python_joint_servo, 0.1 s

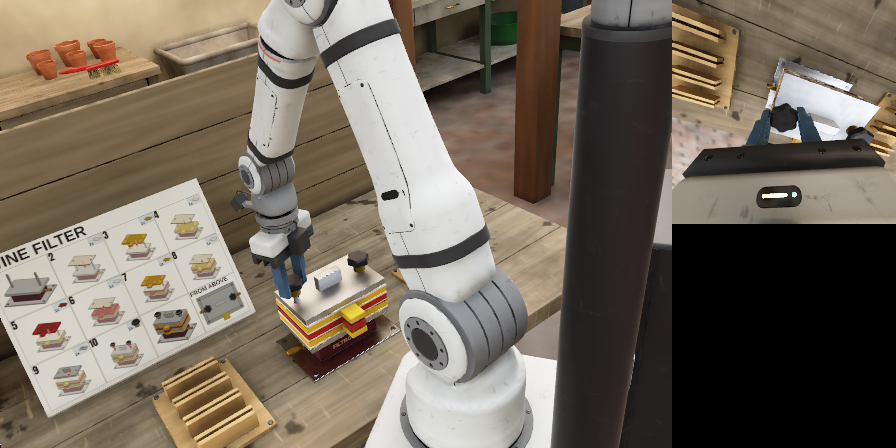R joints 29 19 130 0 32 -20, 399 -189 164, -1 0 -100, -16 -99 0, 37. Torso joints 564. Base. Camera -66 512 771, 39 -76 -52, -91 -38 -14
arm.servo_j([0.508, 0.323, 2.264, -0.001, 0.561, -0.350])
arm.gripper.move(0.037)
torso.move(0.564)
base.move(0.000, 0.000, 0.000)

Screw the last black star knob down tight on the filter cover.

arm.servo_j([0.507, 0.342, 2.262, -0.001, 0.546, -0.349])
arm.gripper.move(0.029)
